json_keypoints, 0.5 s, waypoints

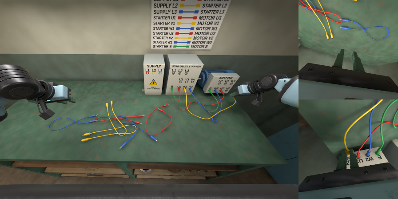R 644 -543 906, 50 4 -87, -3 100 3, 10. L 499 378 1008, 49 9 -87, -21 98 -1, 25. Base. Head 0 46. Camera 178 0 1348, 70 0 -72, 0 -100 0
{"right": {"points": [584.2, -547.6, 1010.3, 644.3, -558.1, 905.8, 643.3, -527.7, 906.6]}, "left": {"points": [439.7, 366.3, 1111.6, 493.9, 399.9, 1007.4, 503.2, 355.5, 1007.8]}, "base": [0.0, 0.0, 0.000], "head": [0.000, 0.801]}

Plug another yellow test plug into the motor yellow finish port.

{"right": {"points": [604.5, -547.0, 999.7, 664.0, -556.5, 895.4, 664.5, -536.5, 895.8]}, "left": {"points": [439.9, 366.1, 1112.1, 494.1, 399.6, 1007.9, 503.4, 355.2, 1008.3]}}
